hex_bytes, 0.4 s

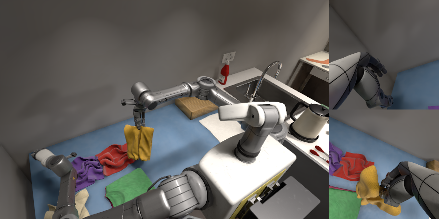R -95 767 726, 12 87 -48, -22 49 84, 0, tips 18 48 131, 24 64 136, 6 61 134, -11 56 131. L -592 937 618, -41 88 23, 76 47 -45, 59, tips 12 -13 134, 25 -89 136, 7 -88 135, -11 -90 131. Base. Camera 1081, 4 66 75, 100 -5 0

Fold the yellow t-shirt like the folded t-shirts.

84979283C7BE75B6D8FFF80080C8018008008008008008008008008008008008008008008006C9800800800800800800800800800800800800800800800
